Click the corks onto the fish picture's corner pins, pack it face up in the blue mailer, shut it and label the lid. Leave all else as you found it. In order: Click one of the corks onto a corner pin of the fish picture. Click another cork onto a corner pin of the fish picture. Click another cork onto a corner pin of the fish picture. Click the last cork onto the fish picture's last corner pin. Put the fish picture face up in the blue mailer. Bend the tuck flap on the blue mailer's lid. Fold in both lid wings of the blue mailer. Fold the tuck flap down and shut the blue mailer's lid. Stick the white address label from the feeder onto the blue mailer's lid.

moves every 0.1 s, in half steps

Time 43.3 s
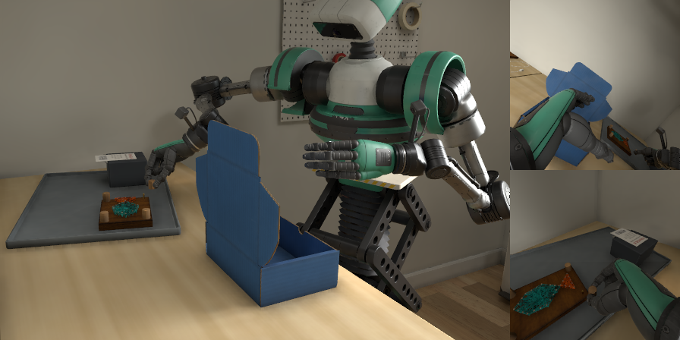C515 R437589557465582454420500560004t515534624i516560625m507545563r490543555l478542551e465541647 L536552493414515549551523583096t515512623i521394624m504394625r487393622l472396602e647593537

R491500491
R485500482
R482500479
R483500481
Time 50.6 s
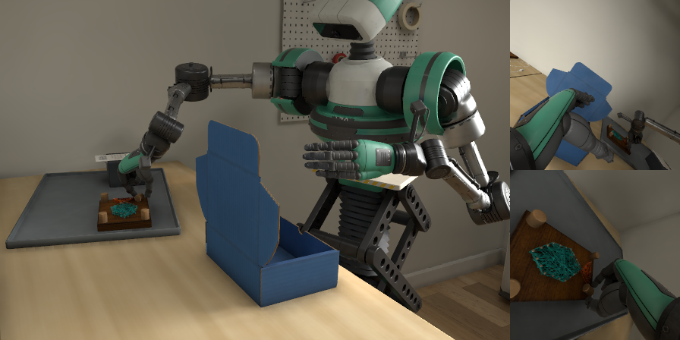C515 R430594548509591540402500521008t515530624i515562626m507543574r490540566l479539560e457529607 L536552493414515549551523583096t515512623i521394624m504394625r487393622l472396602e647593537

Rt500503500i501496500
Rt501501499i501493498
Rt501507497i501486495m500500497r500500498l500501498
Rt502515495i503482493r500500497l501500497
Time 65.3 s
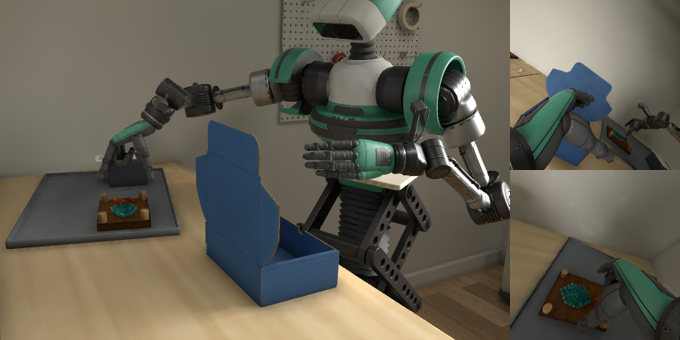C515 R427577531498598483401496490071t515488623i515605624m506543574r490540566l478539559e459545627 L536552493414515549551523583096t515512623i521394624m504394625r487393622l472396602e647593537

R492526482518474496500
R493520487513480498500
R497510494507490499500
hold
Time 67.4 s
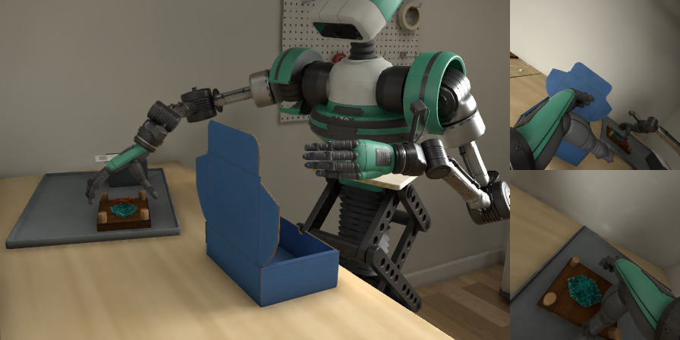C515 R425593529502600493403500475096t515471614i521620615m504621616r488621612l472618591e460548624 L536552493414515549551523583096t515512623i521394624m504394625r487393622l472396602e647593537

R502544496t500505503i500495503m500496503r500495504l500497503
R502536496t500510506i500495504m500495504l500497503
R501524498t500507504i500496503m500495503r500495503l500496504
Rt500501500i500496503m500495503r500495503l500496504
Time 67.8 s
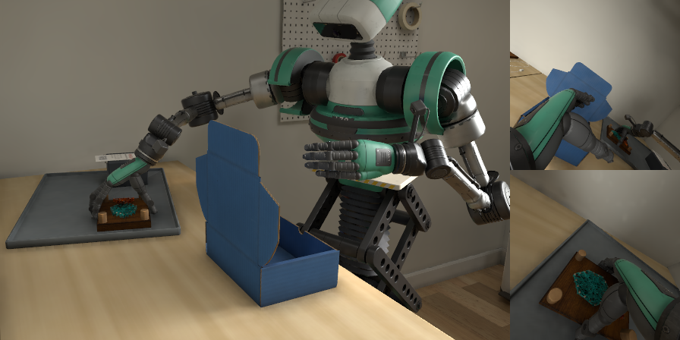C515 R425600528502600493403500474096t515479618i521616619m504616620r488617616l472615595e460550624 L536552493414515549551523583096t515512623i521394624m504394625r487393622l472396602e647593537

Rt500500499l500496503
Rt500501500i500499500
Rt500507504m500495503r500495503l500496503
Rt500503503l500495504
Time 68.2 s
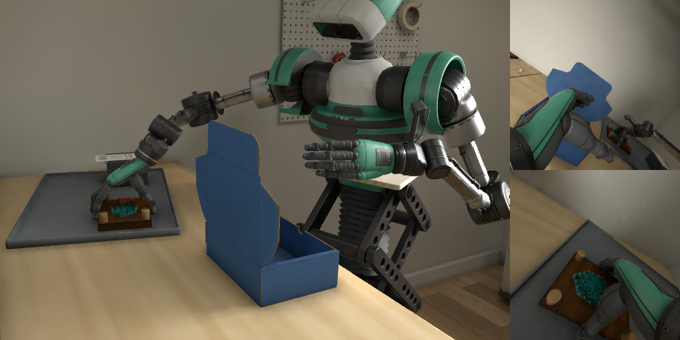C515 R425600529502600493403500474096t515480619i521614619m504613622r488612619l472610598e460550624 L536552493414515549551523583096t515512623i521394624m504394625r487393622l472396602e647593537

Rt500498499m500494503r500498501
Rt500502500i500498501m500499500
Rt500509502i500495502m500497500r500497501
Rt500515504i500492503m500495500
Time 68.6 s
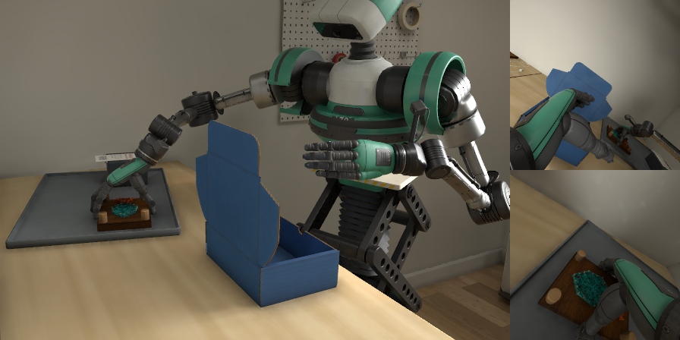C515 R425600529501600493403499474096t516482620i521613620m504612622r487612619l472606601e460550624 L536552493414515549551523583096t515512623i521394624m504394625r487393622l472396602e647593537

Rt500514504m500494501
Rt499513504i500491504m500492502r500495502l500499501
Rt498512503i500490504
hold
Rr501494502
R500498500 L500498488499500497500t500495501i500505501m500506500r500506500l500504502
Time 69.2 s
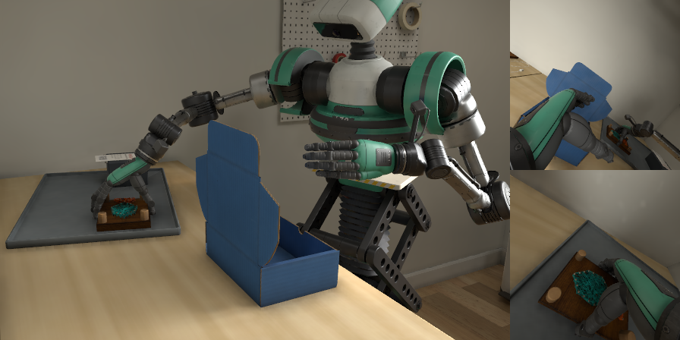C515 R425600529502600493403500474096t516483620i521613620m504612623r487612620l472604602e460550624 L536552493414515549551523583096t515512623i521394624m504394625r487393622l472396602e647593537

R500490500 L501498469500498491500t500489501i500511501m500511500r500511500l500508504
R498472499t496512502 L502496442500494484500t500489501i500513501m500512500r500512500l500507504
R499450497 L503494415499492477500t500488500i500512500m500512500r500512500l500505502
R504430497 L506490398498490474500t500488500i500511500m500512500r500512500l501506503
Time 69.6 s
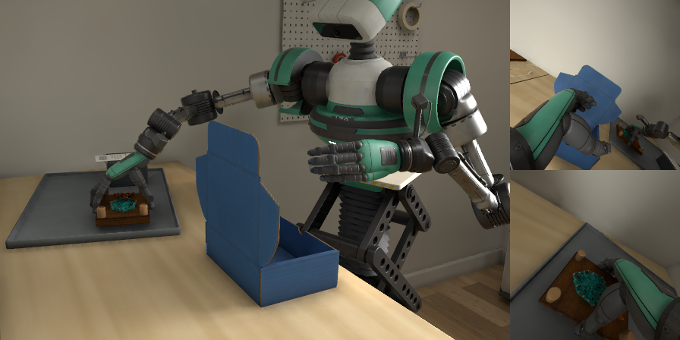C515 R425595529502600493403500475096t516484621i521613620m504612623r487612620l472604602e460549624 L536552482415524546551517584076t515499624i521409626m504408625r488407622l472404606e646591525

R508416498500498500500e492472498 L505490391498490471500t500488500i500511500m500512500r500512500l501508503
R514404496500496500500e491468495 L504490393498490471500t500488500i500511500m500512500r500512500l500512502
R520394493500494500500e492468489 L503490395498490471500t500489500i500511500m500512500r500512500l500514501
R525390491500494500500 L505490395498490471500t500490500i500511500m500511500r500511500l500511500
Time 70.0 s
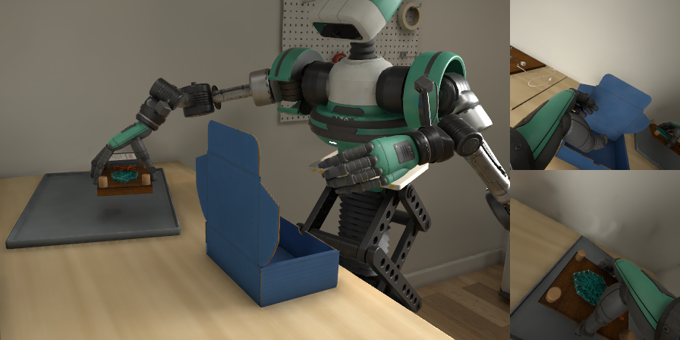C515 R427578528502600493404500473096t516484621i521613620m504612623r487612620l472604602e458543623 L537551462418540541548509587049t515486624i521422626m504421625r488421622l473416610e644581504

R525388491499494502500t495511502r501493502 L505490395498488471500t500492500i500506500m500505500r500505500l500510500
R524390493499494502500 L505492409500490475500t500498500i500504500m500504500r500503500l500504500
R525390491500494500500 L502494430499492481500t500497500m500502500l500504500
R535394487500492500500 L501498457498494487500t500495499i500504499m500503499
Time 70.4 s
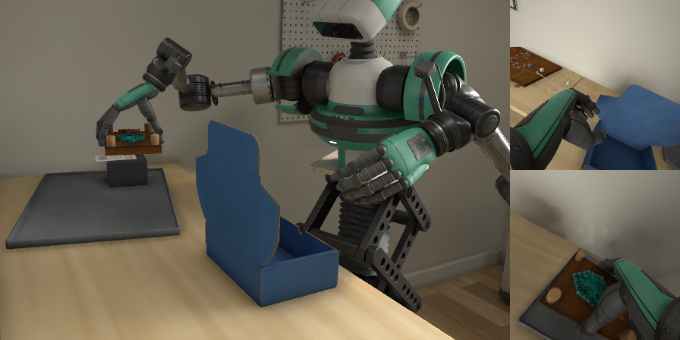C515 R433552526501600492405499468096t515484620i521613620m504612623r488612620l472604602e457537617 L538550439426556536543500590032t515478625i521431626m504430625r488429622l473427609e641569490

R548400483499492502500e496462461 L501500482t500498500i500500499m500501500r500501500
R567416478499490502500 Li500499500m500499500
R582434472498484504500 L501498503500500500500m500499500
R594454467498480504500e504472459
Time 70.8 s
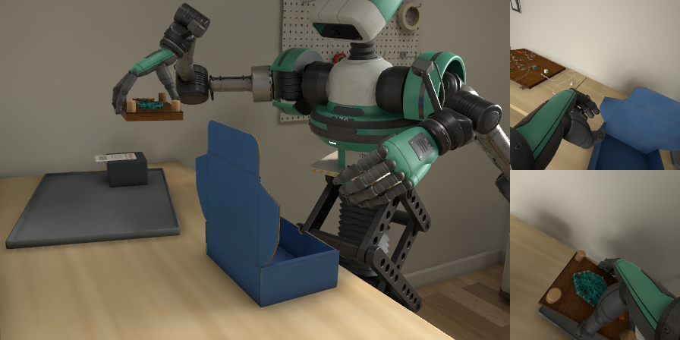C515 R446535521500600491408497461096t515484620i521613620m504612623r488612620l472604602e457531608 L538550437427559534542500591030t515475624i521431625m504431625r488430622l473428609e640568488

R602476465498480504500e505468466
R604490464498482504500t497510502e506462469
R607496463498482504500e507458470
R607498463499482502500e511464460
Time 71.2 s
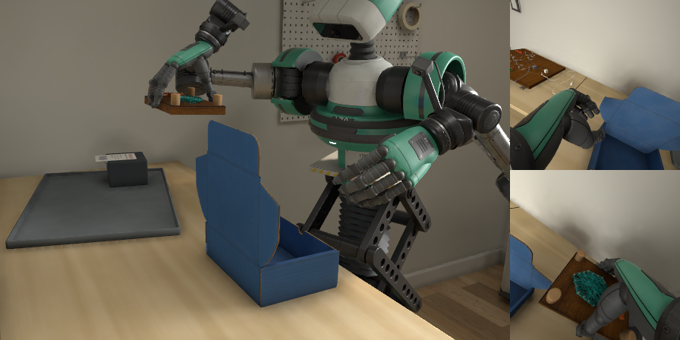C515 R468532513498599490415493448096t515483620i521613620m504612623r488612620l472604602e458523601 L538550437427559534542500591030t515475625i521431625m504431625r488430622l473428609e640568488

R607498463499480502500e515462456
R604508464498480504500e516472454
R600518464496482503500e520480452
R593544469497482501500
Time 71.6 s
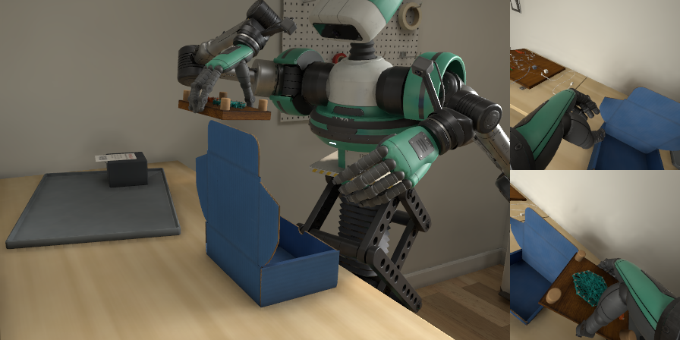C515 R487533506497599489422491438096t515483620i521613620m504612623r488612620l472604602e462517591 L538550437427559534542500591030t515475625i521431625m504431625r488430622l473428609e640568488

R579562473496482503500
R562572479499484502500
R543558485499488502500 L500500500
R525536491
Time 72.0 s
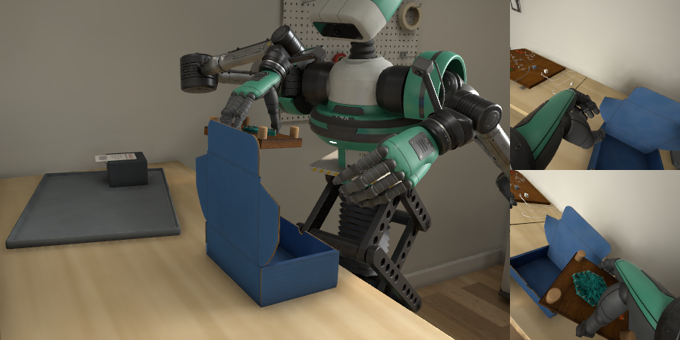C515 R503546501497599487430489430096t515483620i521613620m504612623r488612620l472604602e464522584 L538550437427559534542500591030t515475625i521431625m504431625r488430622l473428609e640568488

hold
R504500502500498500500
hold
Rt498509502m501491502r500493502
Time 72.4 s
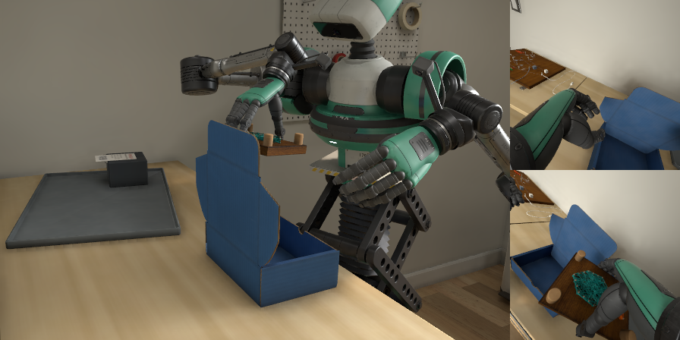C515 R505549500497599487432488428096t515483620i521613620m504612623r488612620l472604602e464523584 L538550437427559534542500591030t515475625i521431625m504431625r488430622l473428609e640568488

B500502499
B499507496
B497514491
B495522485
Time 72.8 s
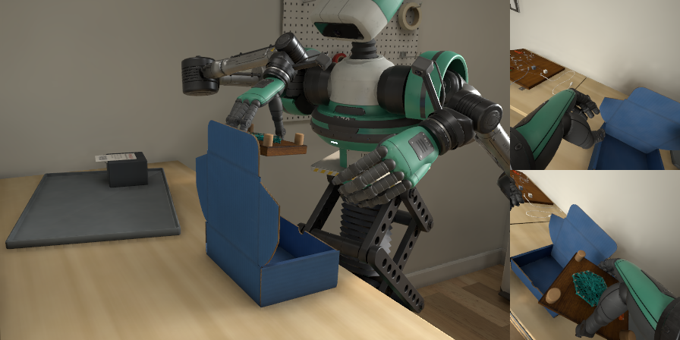C515 R505549500497599487431489429096t515483620i521613620m504611623r487611620l472604602e467523584 L538550437427559535543500590030t515475625i521431625m504431625r488430622l473428609e641568486

B494529480
B494536477
B493542473
B492546470
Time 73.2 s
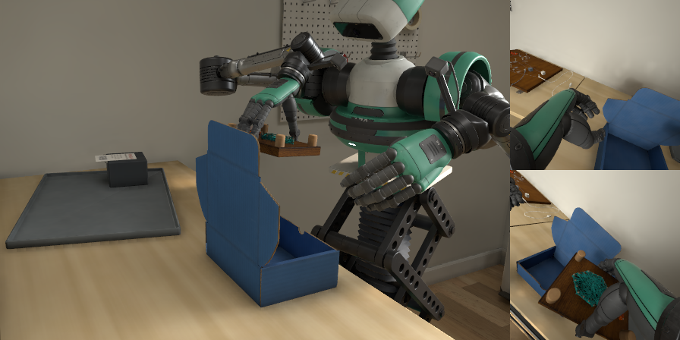C515 R513549497496599487426488434096t515483620i521613620m504611623r487611620l472604602e479523584 L541550432430559540549500587030t515475625i521431625m504431625r488430622l473428609e647568475

B491549467
B491552466
B491554465
B491554465
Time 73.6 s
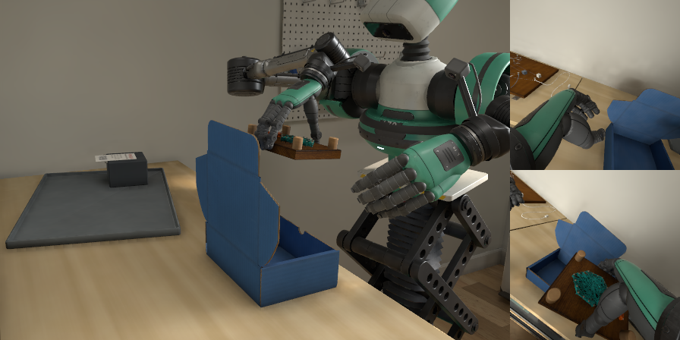C515 R523549493495599488420488441096t515483620i521613620m504611623r487611620l472604602e498523582 L544550425434559546557500582030t515475625i521431625m504431625r488430622l473428609e654568457

B491553465
B492551466
B492548469
B492544472
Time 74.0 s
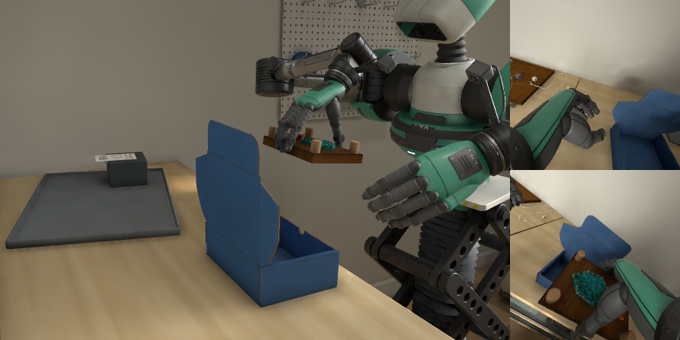C515 R532549486493599488414488450096t515483620i521613620m504611623r487611620l472604602e516523578 L547550417439559553565500576030t515475625i521431625m504431625r488430622l473428609e659568438

B493538475
B494532478
B495525483
B497518488
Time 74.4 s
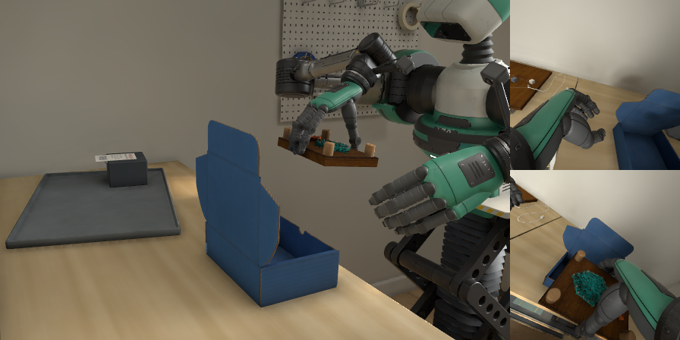C515 R538549482493599489411488455096t515483620i521613620m504611623r487611620l472604602e528523575 L548550411442559557570500571030t515475625i521431625m504431625r488430622l473428609e661568426

B498511493
hold
hold
Rr501493502
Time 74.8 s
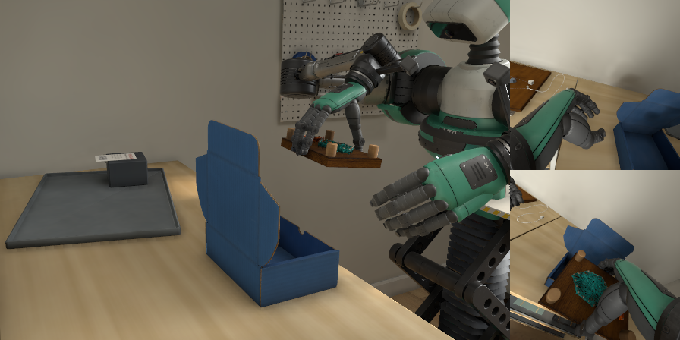C515 R539549481493599489411488456096t515483620i521613620m504611623r487611620l472604602e530523574 L548550411443559558571500570030t515475625i521431625m504431625r488430622l473428609e662568424

hold
hold
hold
hold
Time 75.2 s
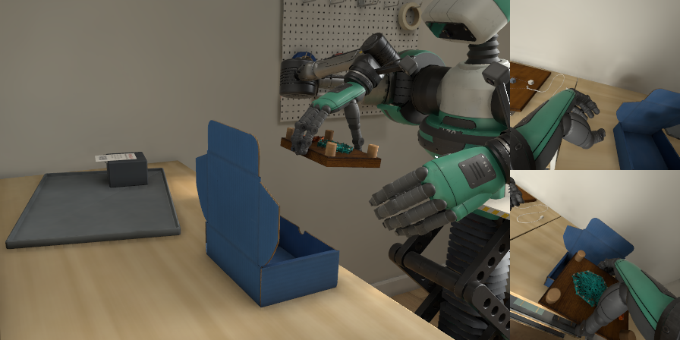C515 R539549481493599489411488456096t515483620i521612620m504611623r488611620l472604602e530523574 L548550411443559557571500570030t515475625i521431625m504431625r488430622l473428609e662568424

hold
R489512494
R476528486
R459548476
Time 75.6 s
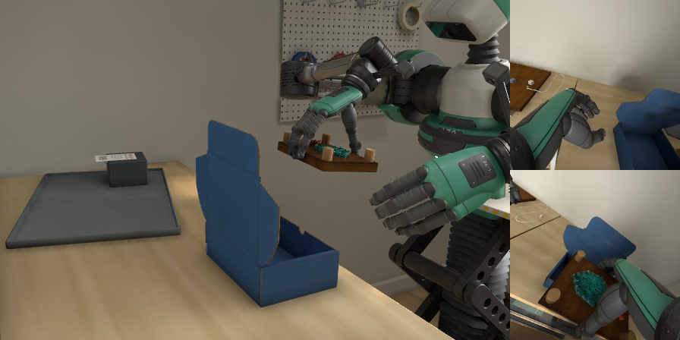C515 R537552480493599489411488456096t515483620i521612620m504611623r488611620l472604602e530525574 L548550411443559557571500570030t515475625i521431625m504431625r488430622l473428609e662568424

R446560468
R441568465
R439570465498498502500
R441570465e503526490
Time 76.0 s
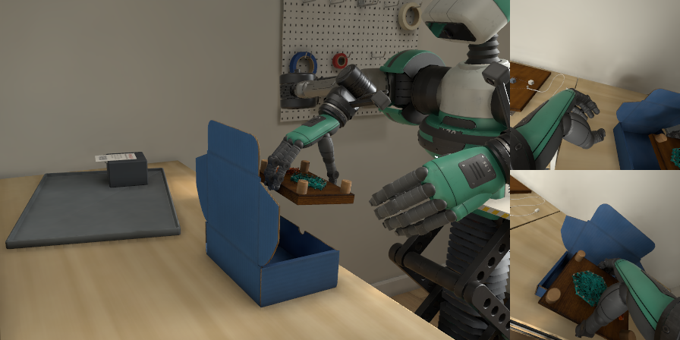C515 R524566473493599489411488456096t515483620i521612620m504611623r488611620l472604602e530531573 L548550411443559557571500570030t515475625i521431625m504431625r488430622l473428609e662568424

R443566465e504522484
R454550473
R468538481
R483518489
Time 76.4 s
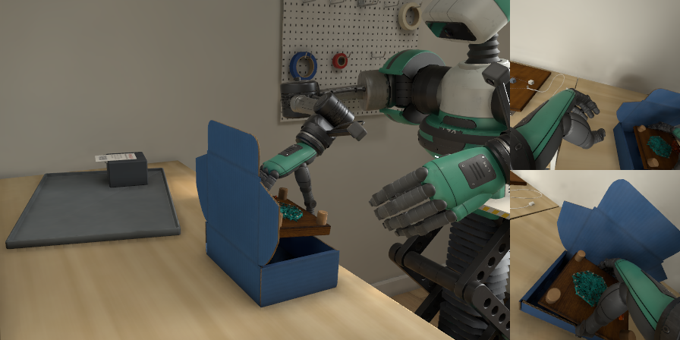C515 R515577467493599488411488455096t515483620i521612620m504611623r488611620l472604602e531536570 L548550411443559557571500571030t515475625i521431625m504431625r488430622l473428609e662568424

hold
hold
Rr501492502
hold
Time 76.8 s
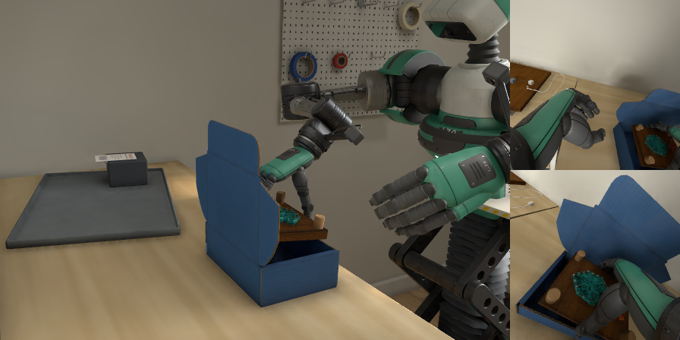C515 R514578467492599488411488455096t516483620i521612620m504611623r488611620l472604602e531536569 L548550411443559557571500570030t515475625i521431625m504431625r488430622l473428609e662568424

hold
hold
R502496500
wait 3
R490510499
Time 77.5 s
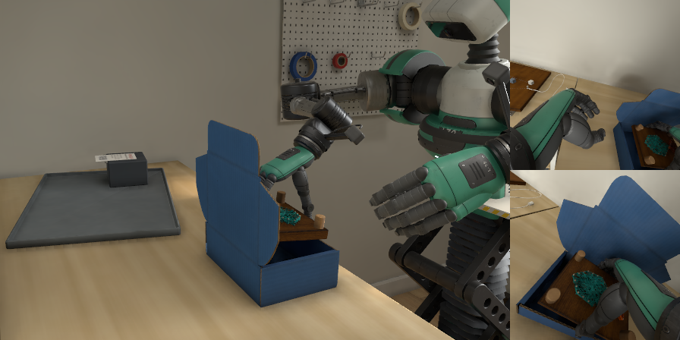C515 R514578467492599488411488455096t516483620i521612620m504611623r488611620l472604602e531536569 L548550411443559557571500570030t515475625i521431625m504431625r488430622l473428609e662568424

R482522497500502500500
R480532497
R486532498500502500500
R494532499500502500500
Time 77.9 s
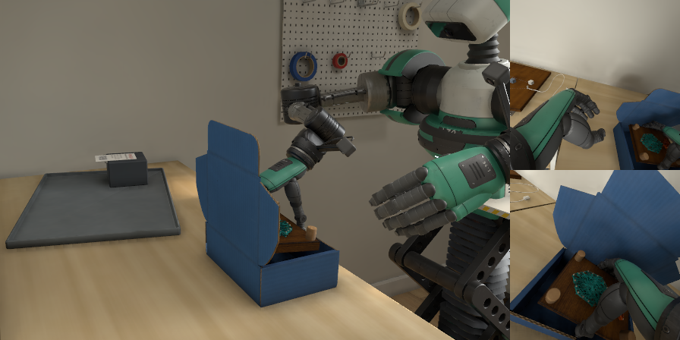C515 R510584466492599488411488456096t516483620i521612620m504611623r488611620l472604602e531539569 L548550411443559557571500570030t515475625i521431625m504431625r488430622l473428609e662568424

R500530500
R500528500
R500528500e500506498
R502518500
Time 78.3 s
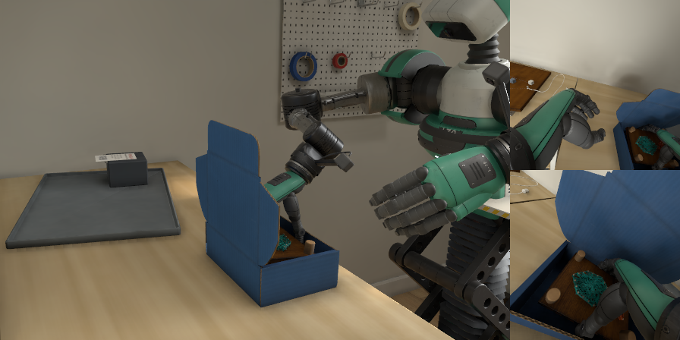C515 R510591466492599489411488457096t516483620i521612620m504611623r488611620l472604602e532542568 L548550411443559557571500570030t515475625i521431625m504431625r488430622l473428609e662568424

hold
hold
hold
R500508502
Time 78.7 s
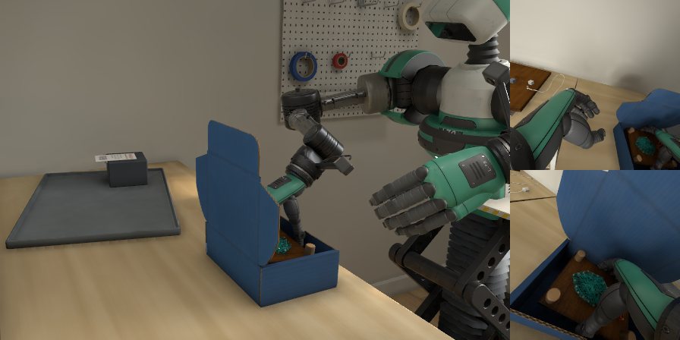C515 R510592466492599488411488457096t516483620i521612620m504611623r488611620l472604602e532542568 L548550411443559557571500570030t515475625i521431625m504431625r488430622l473428609e662568424

R500520502
R500528502
R500526500
R500522500503500496500
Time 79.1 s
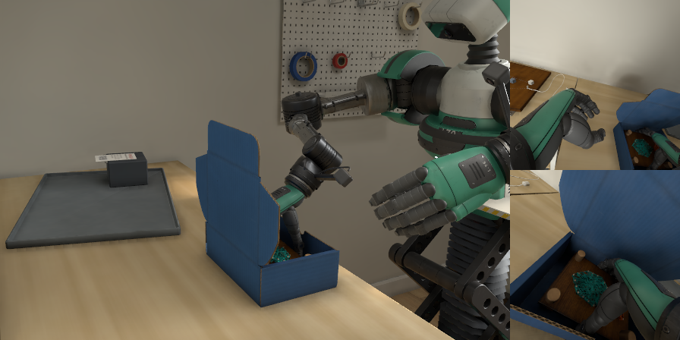C515 R510597466492599488411488457096t516483620i521612620m504611623r488611620l472604602e532544568 L548550411443559557571500570030t515475625i521431625m504431625r488430622l473428609e662568424

R498516500503500492500
R498512500503500492500
R498512500503500492500
R500508500
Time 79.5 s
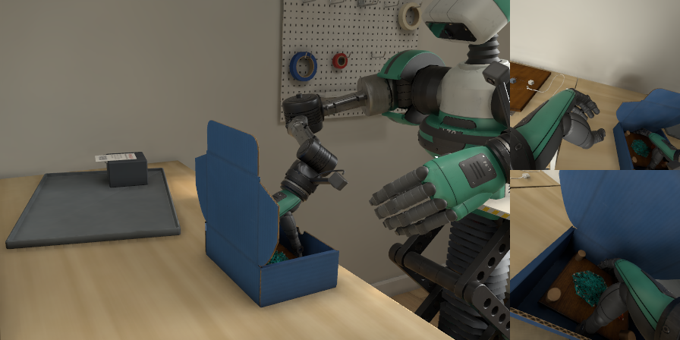C515 R510600466498600491410494457096t516483620i521612620m504611623r488611620l472604602e533545567 L548550411443559557571500570030t515475625i521431625m504431625r488430622l473428609e662568424

hold
hold
R500498500
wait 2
R500500500
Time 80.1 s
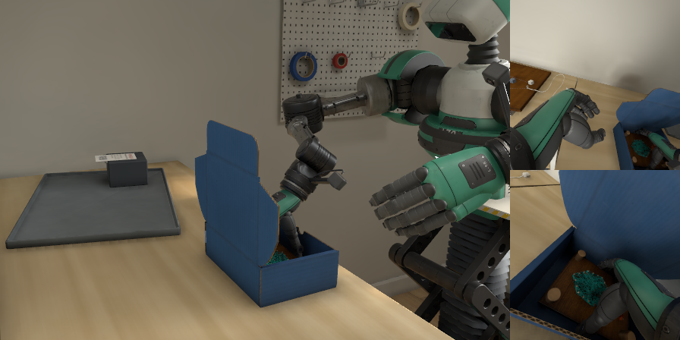C515 R510600466499600491410495457096t516483620i521612620m504611623r488611620l472604602e533545567 L548550411443559557571500570030t515475625i521431625m504431625r488430622l473428609e662568424

Rt497509502i500493503m500493502r501494502
Rt499504501i500497501m500497501r500497501
Rt500499500i500500499m500500499r500501500
Rt500499499i500501499m500501499r500501499l500501499
Rt500498499i500502499m500502499r500502499l500502498
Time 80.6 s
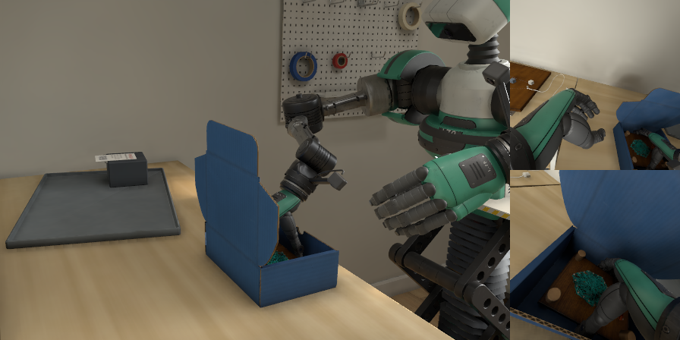C515 R510600466499600491410495457096t516481620i521614619m504612623r488612619l472605602e533545567 L548550411443559557571500570030t515475625i521431625m504431625r488430622l473428609e662568424

Rt500499499m500502499r500501499
Rl500502499
R502498502497500504500i500499501m500503498
R504494503495500509500t500498499i500498501
